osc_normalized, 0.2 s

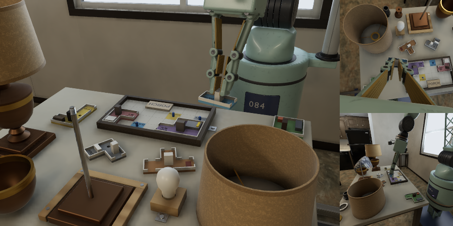R 545 -82 184, 31 -6 -95, -25 -97 -2, 13. Camera 1207 38 492, -81 -31 -50, -34 94 -3

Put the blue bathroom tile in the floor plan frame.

[-0.022, -0.191, 0.031, 0.000, -0.002, 0.050, 1.00]
